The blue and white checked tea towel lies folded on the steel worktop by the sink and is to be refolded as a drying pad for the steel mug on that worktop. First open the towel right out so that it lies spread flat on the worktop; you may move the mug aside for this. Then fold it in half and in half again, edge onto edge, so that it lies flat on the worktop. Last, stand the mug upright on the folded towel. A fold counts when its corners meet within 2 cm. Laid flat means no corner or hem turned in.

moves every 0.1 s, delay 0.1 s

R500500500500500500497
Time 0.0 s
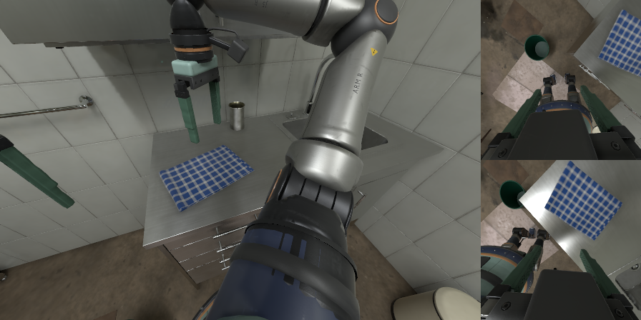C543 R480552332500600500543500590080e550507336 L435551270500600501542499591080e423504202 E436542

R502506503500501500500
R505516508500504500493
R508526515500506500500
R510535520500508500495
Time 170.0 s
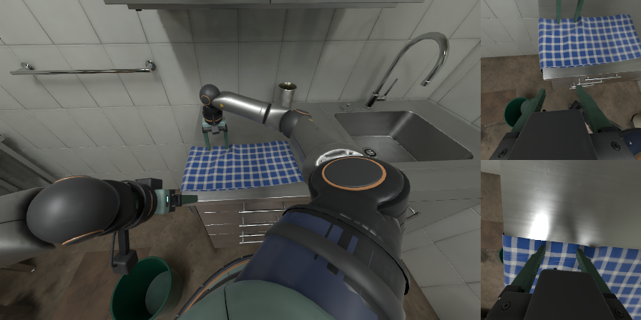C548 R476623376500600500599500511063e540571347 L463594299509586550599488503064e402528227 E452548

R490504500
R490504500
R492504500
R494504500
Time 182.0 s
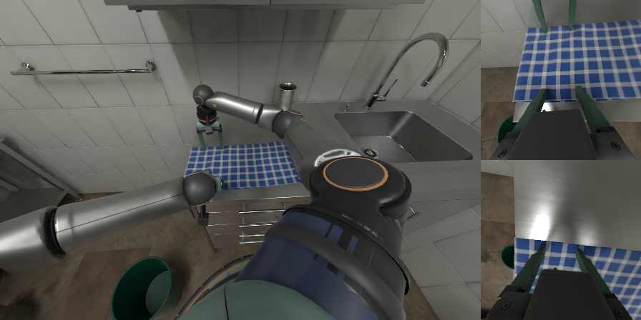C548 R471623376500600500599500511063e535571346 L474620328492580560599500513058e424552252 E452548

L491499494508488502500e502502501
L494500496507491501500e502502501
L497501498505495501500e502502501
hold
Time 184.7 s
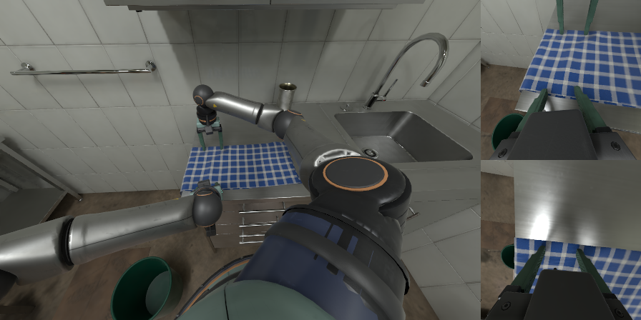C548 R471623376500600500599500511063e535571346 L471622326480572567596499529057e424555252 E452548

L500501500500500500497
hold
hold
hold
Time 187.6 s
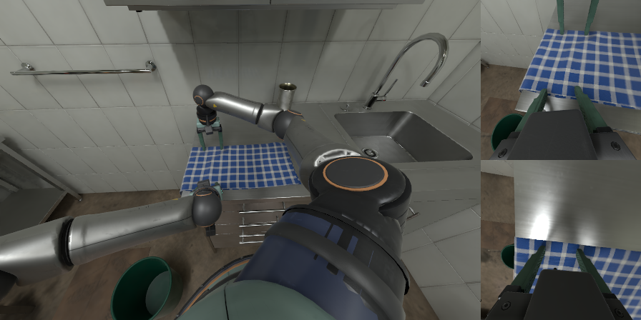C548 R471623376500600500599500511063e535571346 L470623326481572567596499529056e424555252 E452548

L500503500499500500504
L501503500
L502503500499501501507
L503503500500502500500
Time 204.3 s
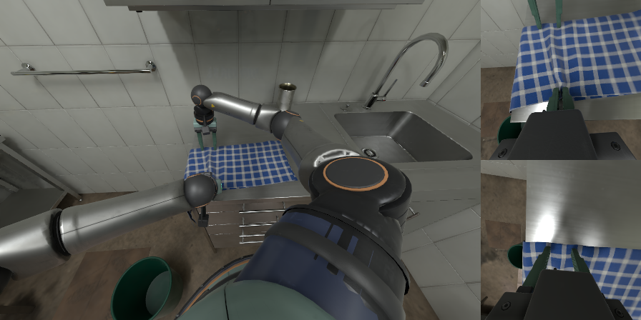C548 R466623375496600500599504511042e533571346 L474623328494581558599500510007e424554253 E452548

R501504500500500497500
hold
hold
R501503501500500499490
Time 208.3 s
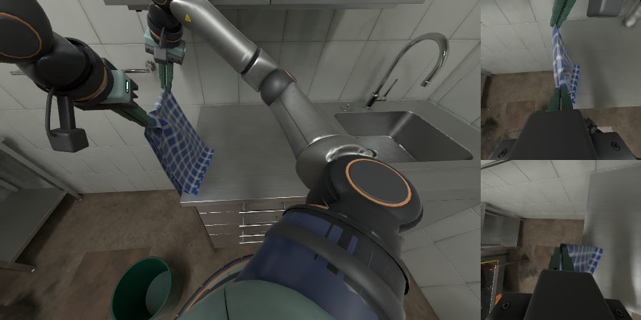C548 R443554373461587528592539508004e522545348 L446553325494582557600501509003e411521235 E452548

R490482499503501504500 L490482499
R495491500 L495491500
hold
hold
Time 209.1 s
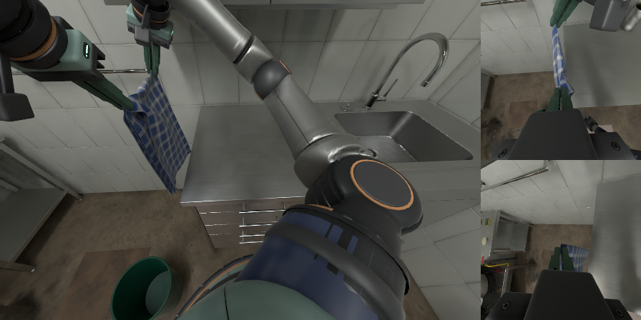C548 R438545372456584532589544508004e518541346 L441544325494582557600501509003e411518233 E452548

hold
hold
hold
R500500500
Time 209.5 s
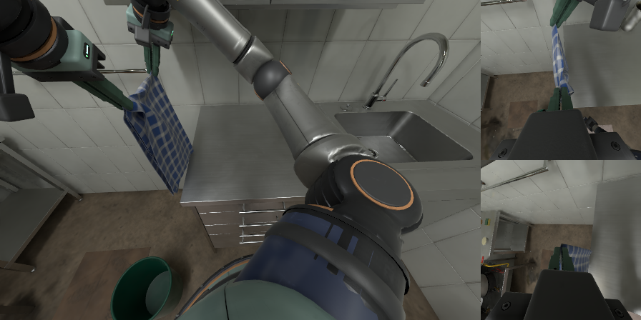C548 R438545372456584532589544508004e519541346 L441544325494582557600501509003e411519233 E452548

hold
hold
hold
hold
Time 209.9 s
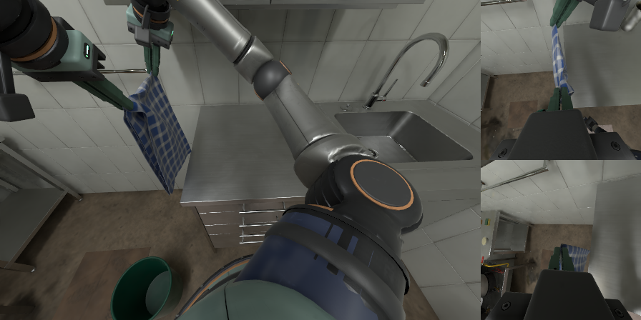C548 R438545372456584532589544508004e519541346 L441544325494582557600501509003e411519233 E452548

hold
hold
hold
hold
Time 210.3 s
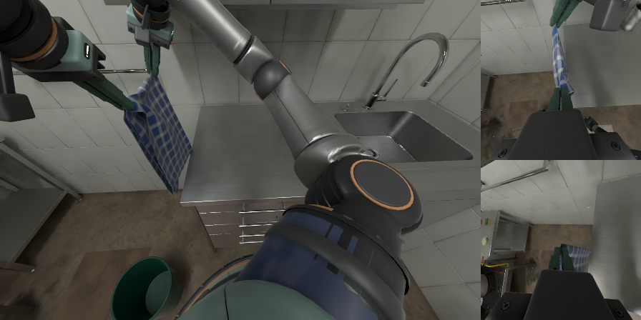C548 R438545372456584532589544508004e519541346 L441544325494582557600501509003e411519233 E452548

hold
hold
hold
hold
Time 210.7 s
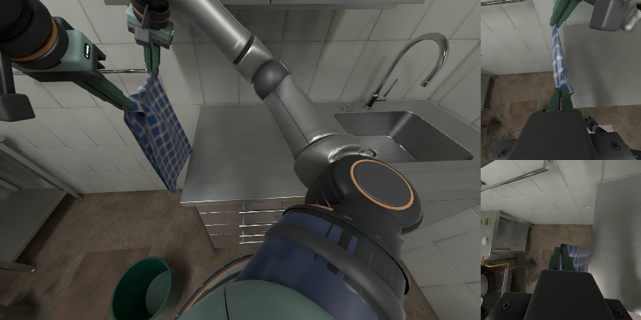C548 R438545372456584532589544508004e519541346 L441544325494582557600501509003e411519233 E452548

hold
hold
hold
hold
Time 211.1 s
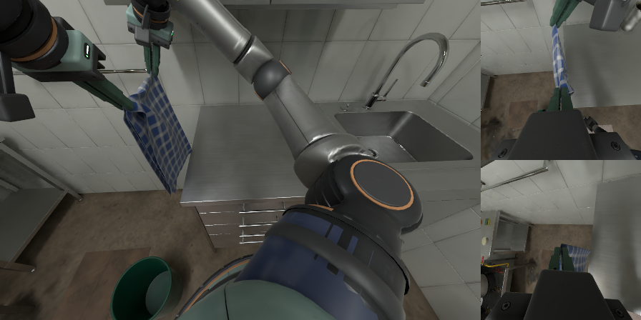C548 R438545372456584532589544508004e518541346 L441544325494582557600501509003e411519233 E452548

hold
hold
hold
hold
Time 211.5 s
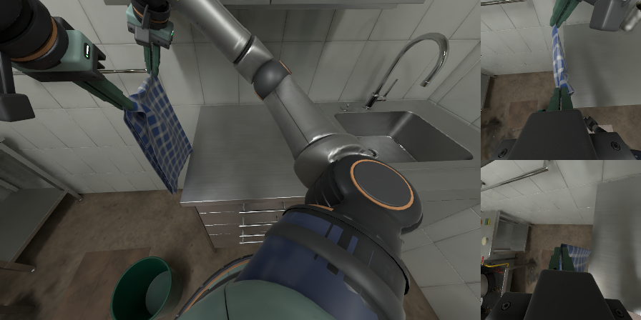C548 R438545372456584532589544508004e518541346 L441544325494582557600501509003e411519233 E452548

hold
hold
hold
hold
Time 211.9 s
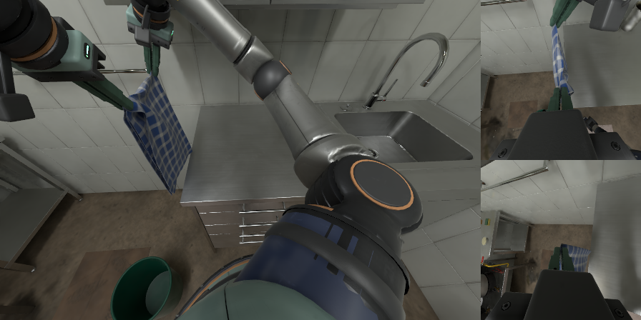C548 R438545372456584532589544508004e519541346 L441544325494582557600501509003e411519233 E452548

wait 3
L500500498
L500500497
L500500496
L500500496
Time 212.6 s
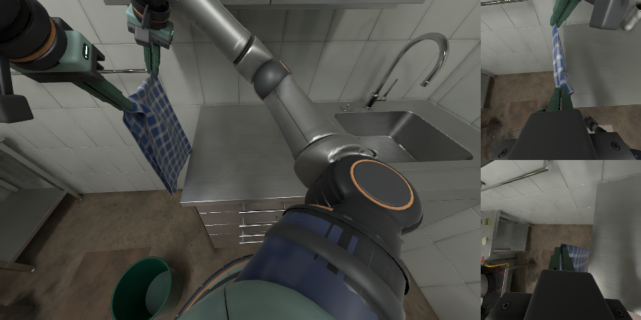C548 R438545372456584532589544508004e519541346 L441544324494582557600501509003e410519233 E452548

hold
hold
R500500501500501500500
hold
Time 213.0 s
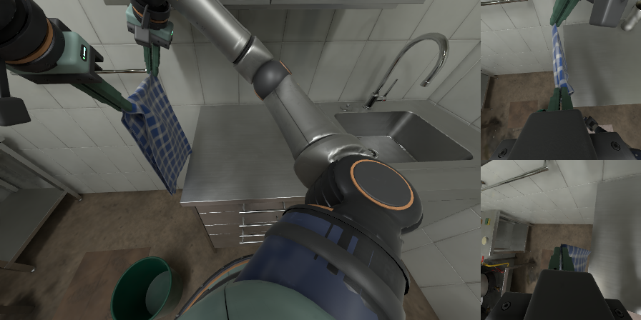C548 R438545372456584532589544508004e518541346 L441544323494582557600501509003e410519232 E452548

hold
hold
R491500499 L491500498
R481500496 L481500497
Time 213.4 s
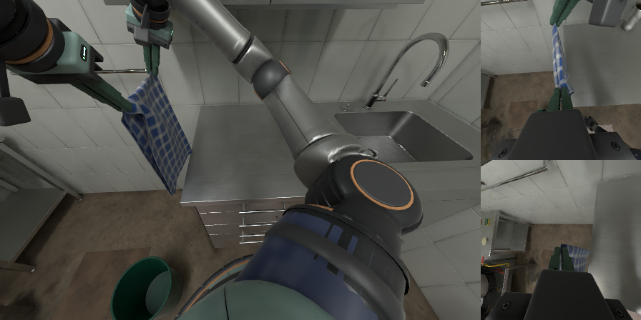C548 R438545372456584532590544508004e518541346 L441544323494582557600501509003e410519232 E452548

R475500494 L475499496
R477499495 L477499496
R486499497 L486499498
hold
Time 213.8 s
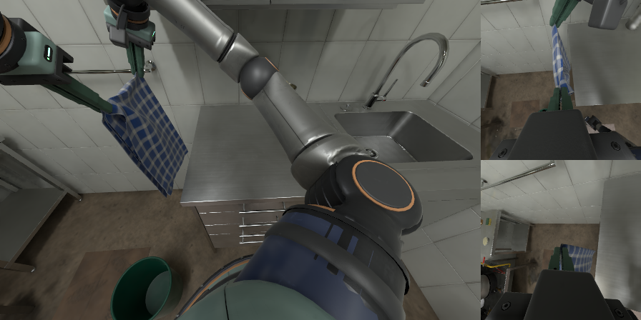C548 R428545370456584532590544507004e511538344 L432544322494582557600501509003e406521229 E452548

L500500500
hold
hold
hold
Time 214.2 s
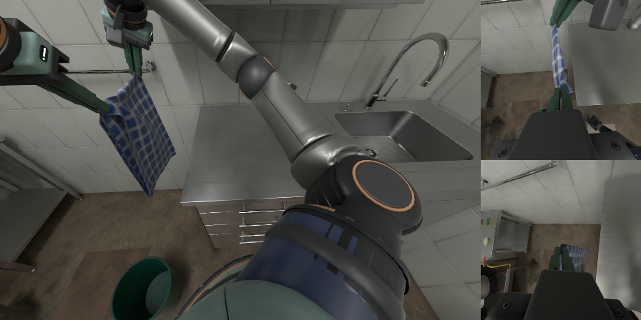C548 R428545369456584532590544508004e510538343 L431544322494582557600501509003e406521228 E452548

hold
hold
hold
hold
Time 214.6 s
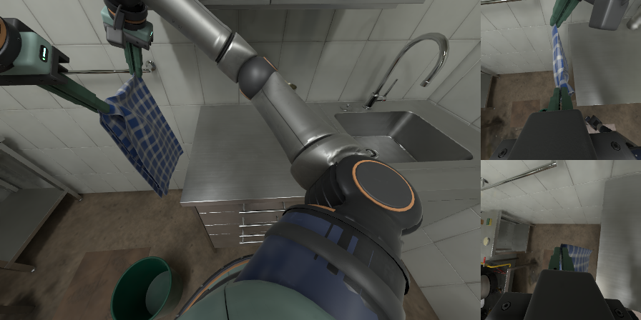C548 R428545369456584532590544508004e510538343 L431544322494582557600501509003e406521228 E452548

hold
hold
hold
hold
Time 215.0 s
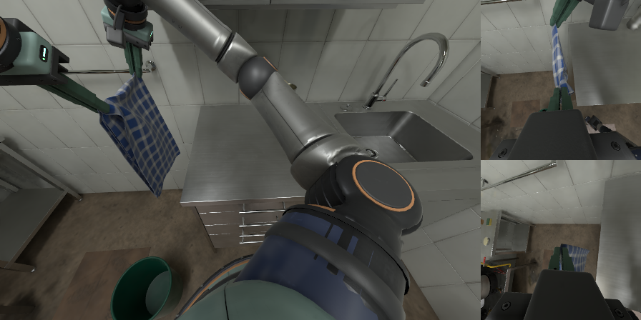C548 R428545369456584532590544508004e510538343 L431544322494582557600501509003e406521228 E452548

hold
hold
hold
hold
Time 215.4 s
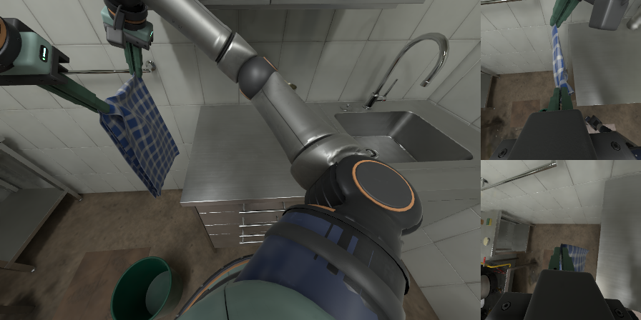C548 R428545369456584532590544508004e510538343 L431544322494582557600501509003e406521228 E452548

hold
hold
hold
hold
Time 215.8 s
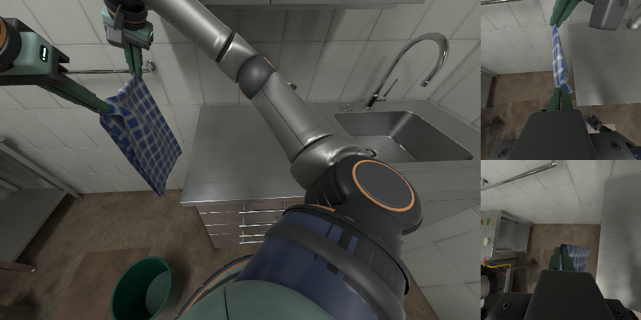C548 R428545369456584532590544508004e510538343 L431544322494582557600501509003e406521228 E452548

hold
hold
hold
hold
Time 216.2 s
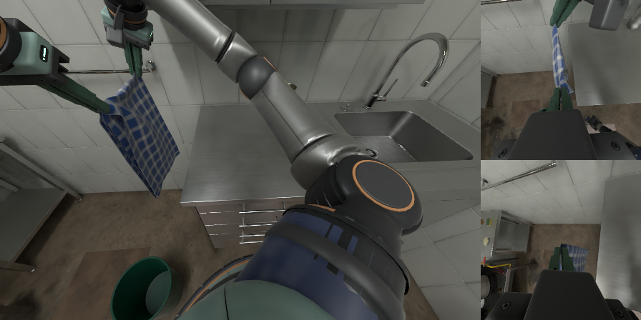C548 R428545369456584532590544508004e510538343 L431544322494582557600501509003e406521228 E452548

hold
hold
hold
hold
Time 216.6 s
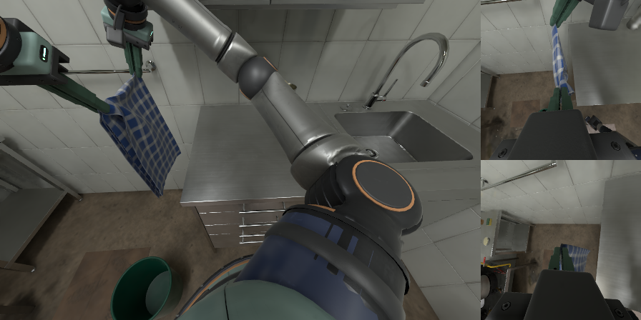C548 R428545369456584532590544508004e510538343 L431544322494582557600501509003e406521228 E452548

hold
hold
hold
hold
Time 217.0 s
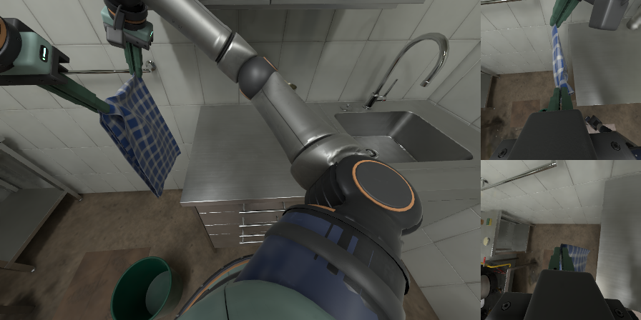C548 R428545369456584532590544508004e510538343 L431544322494582557600501509003e406521228 E452548

hold
hold
R500515500 L500514501
R500536500 L500535503e492514498
R499574501 L498573504e485531497
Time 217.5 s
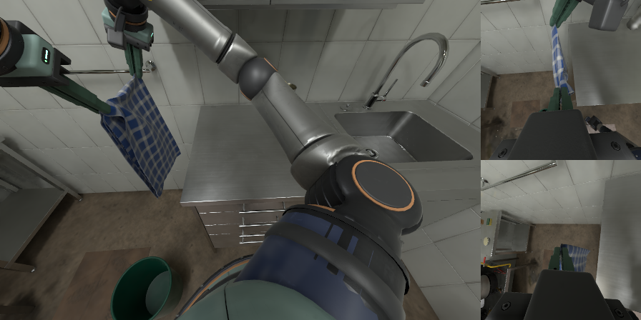C548 R428547369456584532590544508004e510540344 L431547322494582557600501509003e405522228 E452548

R499588500 L499588502e483541496
R500511500 L500511500e497507499
R501432500 L501432498e512468502
R502480496 L502482496e503490500
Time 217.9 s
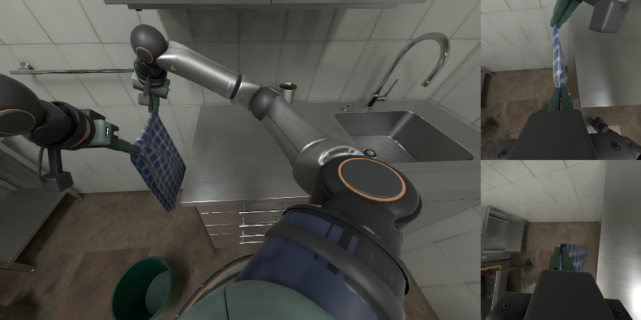C549 R428570370457584532590543507004e517552345 L431569322494582557600501509003e401532226 E452548

R501563498 L501562500e490530499
R498527505 L498524505e496511499
R499436502 L500436501e512468501
R503426493 L505429493
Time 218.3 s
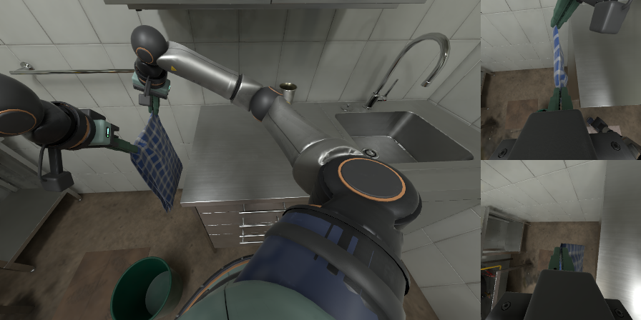C549 R428571369457584532590543507004e517553345 L431570322494582557600501509003e402532226 E452548

R503474496 L503475495
L497502504
hold
hold
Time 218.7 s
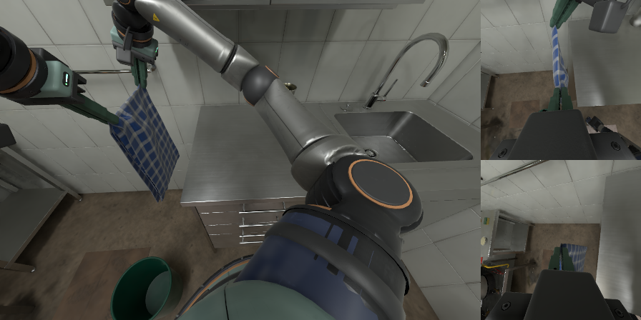C548 R428553369456584532590544507004e512543344 L431552322494582557600501509003e405523227 E452548

hold
hold
hold
hold
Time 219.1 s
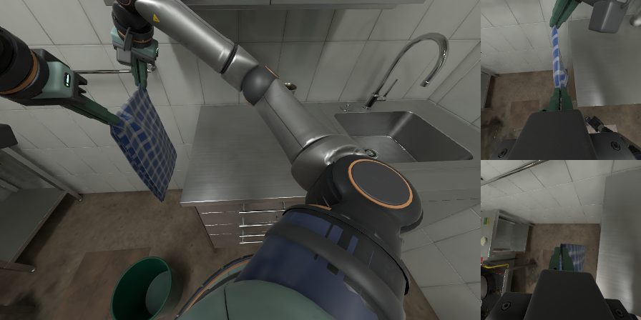C548 R428553369456584532590544507004e512543344 L431552322494582557600501509003e404524228 E452548

hold
R500500500
hold
hold
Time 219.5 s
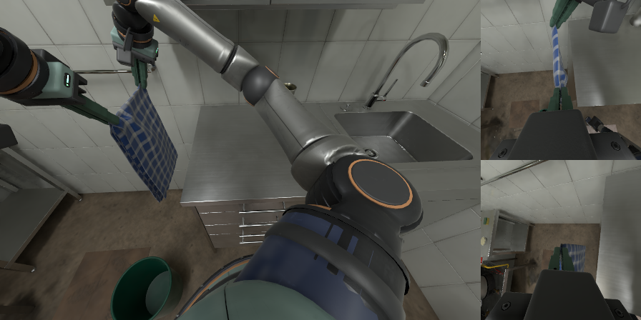C548 R428553369456584532590544507004e512543345 L431552322494582557600501509003e404524228 E452548

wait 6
R501502500 L501502500
R505513500498499498500 L505513500
R510527501496498497500 L510526500501501500500
R514536501495498495500 L513535501
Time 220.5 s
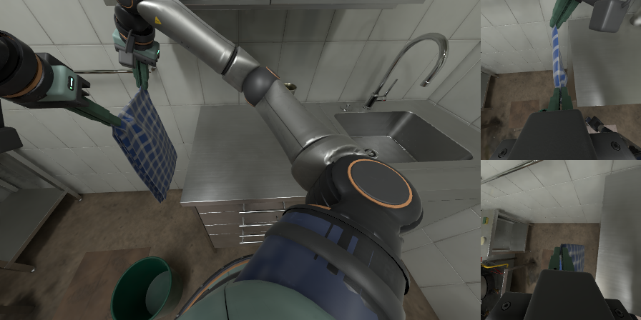C548 R429555370457585531590543507004e513544345 L432554322494582557600501509003e404525228 E452548

R517539500494499495500 L515540500501501499500
R520540500494499495500 L519540500501501498500
R522538501494498495500e518521503 L522537500501501498500e501514507
R524535500495498497500 L525535500501501498500
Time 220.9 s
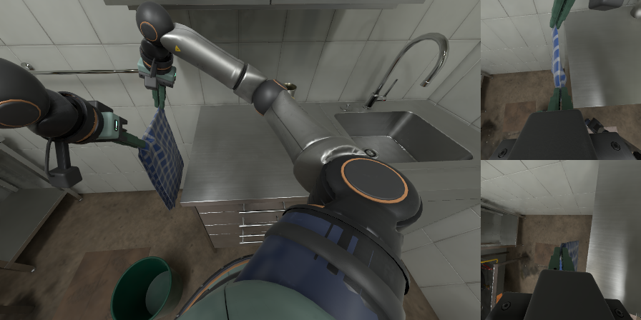C548 R436572370463590523593537506004e520552347 L439571322496581558600500507003e402533230 E452548

R526533500496498500500 L526533501501501497500
R527530501496499501500 L527530501500500497500
R529530501496499500500 L528530501500500497500
R529529500496498500500 L528528501500500497500
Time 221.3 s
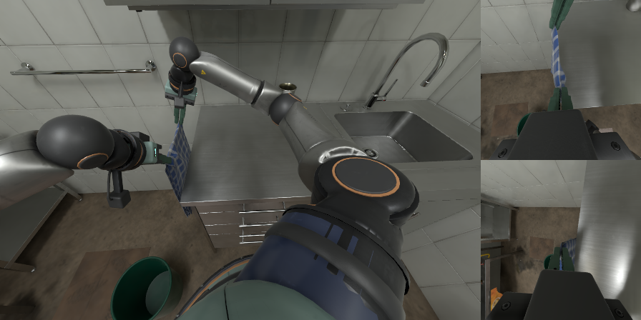C548 R447587370464592516593536506004e533561348 L451586323499581559600496506003e404539234 E452548

R530528500496498501500 L529528501500500497500
R531527501496499501500 L531528501500500497500
R532526501496499500500 L532526501500500497500
R532524501496498500500 L532523501500500495500e514513514
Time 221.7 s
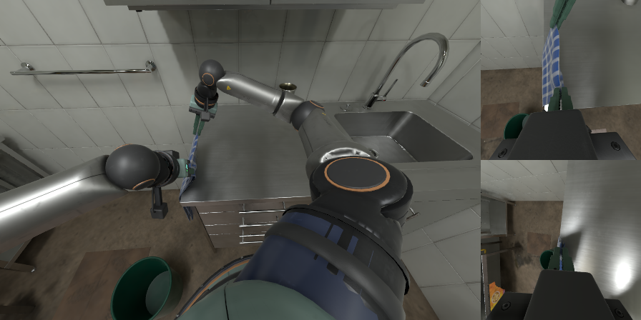C548 R461599371463592510593537506004e549565347 L464599323503581559599492506003e409547241 E452548

R533522501496498501500 L533521502501501494500
R532519502497499501500 L532518502500501492500
R532516502497499501500 L532516502499501489500
R533514501497499501500 L532514501499500489500
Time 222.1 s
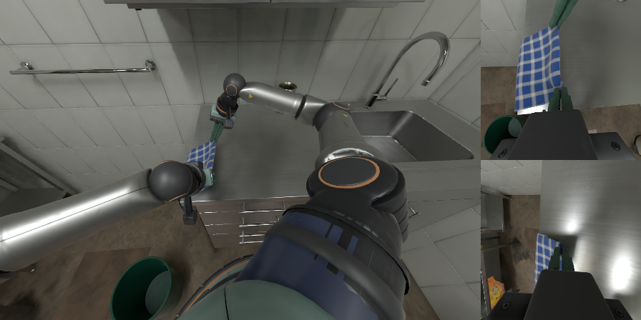C548 R475608371461592505592538506004e564564343 L478608324511580559598483505003e415553246 E452548

R533513501498499501500 L533512502500500489500
R534512502498499501500 L534511502500501489500
R533511502497500501500 L533511502499501489500
R534511502497500501500 L533511501499501489500
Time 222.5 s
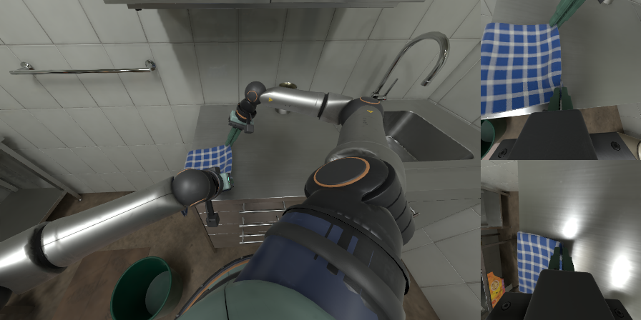C548 R490614372460591501591540507004e576557338 L492613325524578558594467505003e420562249 E452548

R533511502498499501500 L532510501500500489500
R528510501498499501500 L528509501500500491500e514513503
R522508501 L521507501500501493500
R512504501 L511503501
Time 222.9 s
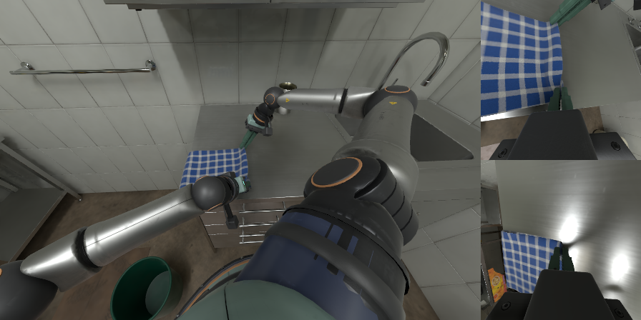C548 R503619373458591498590542506004e584548333 L507619326536573557588453505003e427570251 E452548

R503501500
hold
hold
hold
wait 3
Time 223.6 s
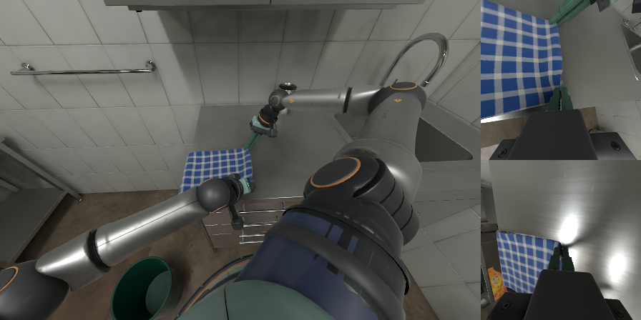C548 R506620373458591497590542506004e585546332 L509620326539572557586450504003e428572251 E452548

R500499500500500500510 L500499500499500499510
R500499500500500500522 L500498500499500499517
R502498500 L500497501500500500500
R503496500500500500513 L500496500
R506494500 L503494500
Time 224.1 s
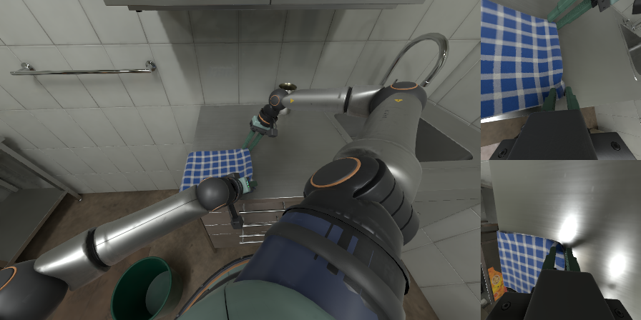C548 R507620373458591497590542506024e585546332 L509619326539572557586449505020e428571251 E452548

R508492500 L506491500
R510488500 L508487500
R510484501 L507483500
R507479501 L505479500
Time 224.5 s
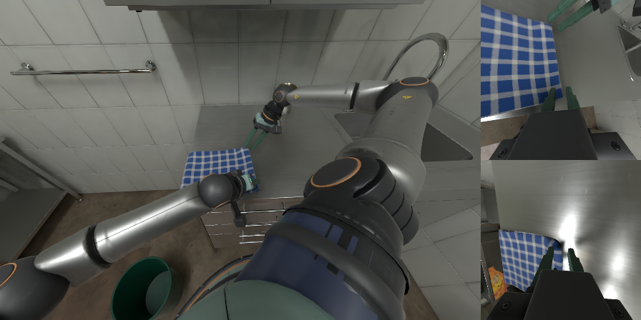C548 R510616374458591497590542506028e587543330 L511615326539572557586450504020e429570252 E452548

R505478500 L504478500
R503486500 L502487500
L500496500
hold
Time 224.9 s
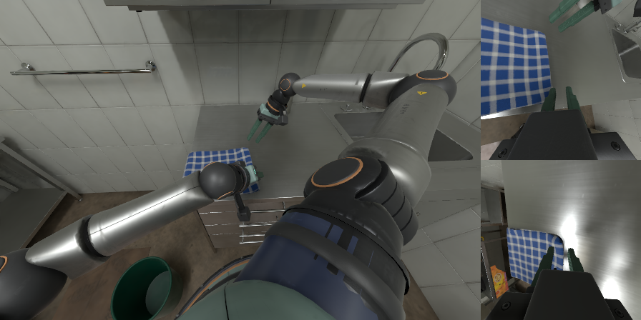C548 R512608374458591497590542506028e589539328 L513607327539572557586450504020e430566254 E452548

hold
R496501496500500497500 L488498496501501503503
R491502493501499495500 L474495492502503507506e480487493
R487503490503499493500 L463493489503505510500e471481488
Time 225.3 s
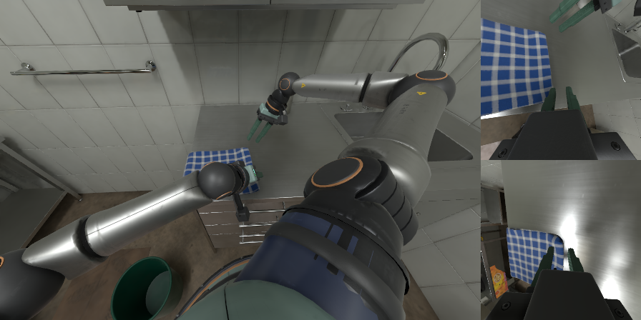C548 R512608373459591497591541506028e588540328 L511606326538573557587451504023e428566253 E452548

R486503488503500491500 L457492486504506511504
R485503486503500490500 L454492485504506512500
R485504487504499490497 L454494485503506512503
R485505487504499490500 L454495484504507511500
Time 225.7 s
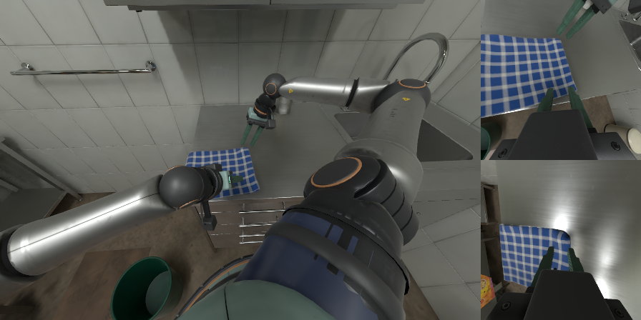C548 R506609368471596501596528508028e585546332 L493603320531575558594466494030e415558246 E452548

R484506486505499490500 L453496483505508511504e467486468
R484507486505499490500 L453498482506508510500e471487466
R485508487505499489500 L454500482506508510503
R487511488505499490500 L454501483506509510500
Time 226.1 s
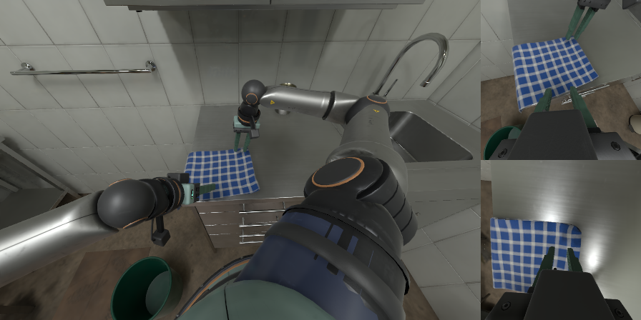C548 R499612362486599507599513511025e576558338 L472601312525575561597483481037e401553232 E452548

R489514489504500492500 L456502483506509509500
R493516493503500495500 L463501485505508507500
R497515497 L474502489504506504500
R500510499 L487502495502503502500
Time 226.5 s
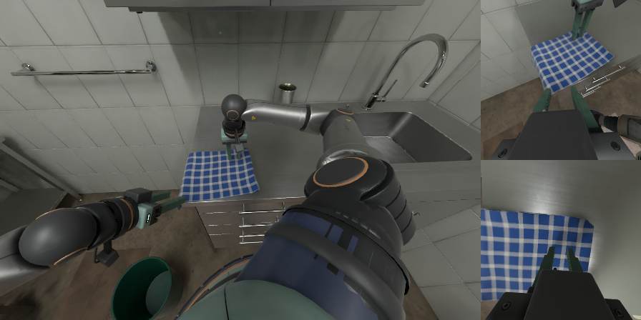C548 R494618358499599514599500512025e566568342 L454602304524573564595498468040e392551214 E452548

L495501498501501501500
hold
R500500500
hold
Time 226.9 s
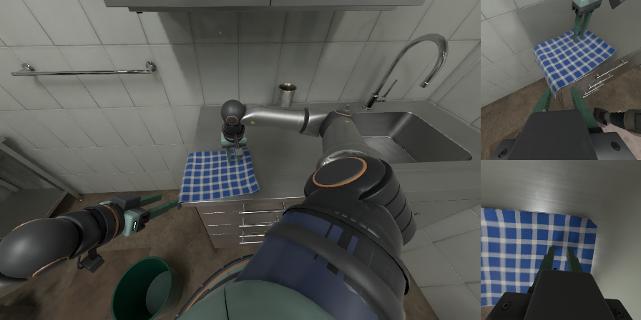C548 R494621357499599514599500512025e566568341 L450603303524572566594501465040e390551209 E452548

R500502500
R500503500
R500503500
R500503500
R500504500
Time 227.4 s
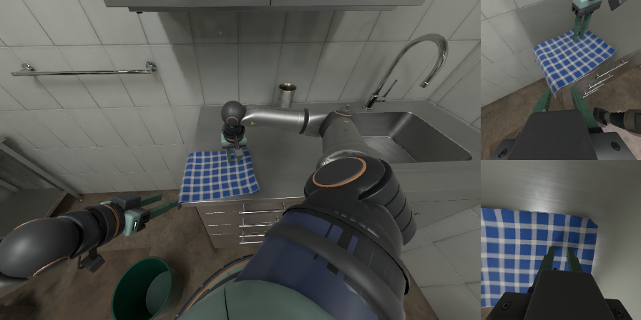C548 R494622357499599514599500512025e566568341 L450603303524572565594501465040e390551210 E452548

R500504500
R500504500
R500504500
R500500500
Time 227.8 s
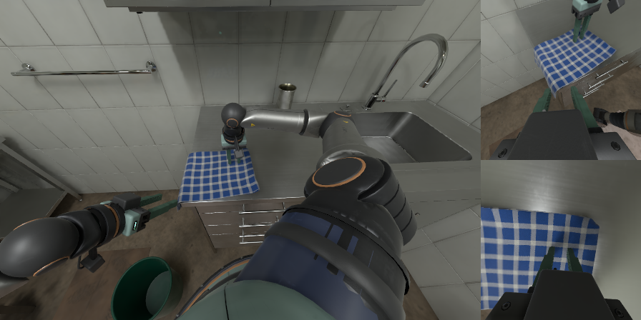C548 R494623357498599514599500512025e566569341 L450603303524572566594501465040e390551210 E452548

hold
hold
hold
hold
hold
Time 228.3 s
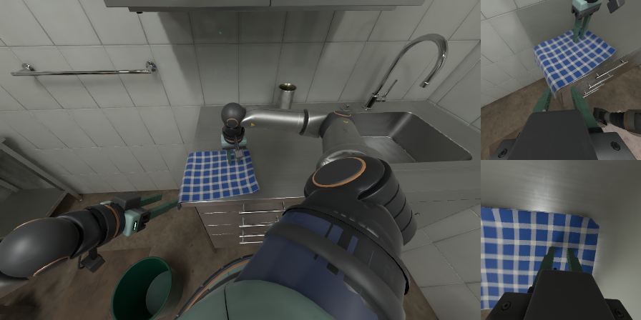C548 R494623357499599514599500512025e566569341 L450603303524572565594500465040e390551210 E452548

hold
R500501500
R500502500
R500503500
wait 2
R499503500
R497503500
R495503499
R493503499
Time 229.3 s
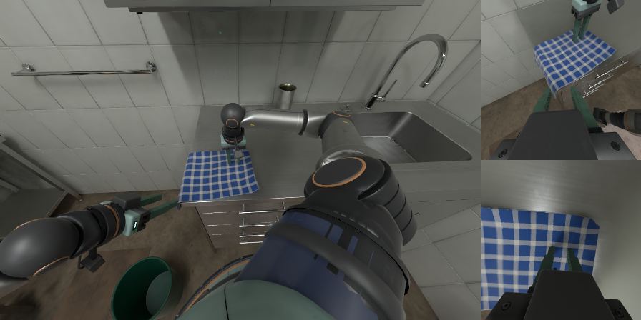C548 R494623357499599514599500512025e565569341 L450603303524572566594501465040e390551210 E452548

R491503498
R490503497
R490503498
R492503498
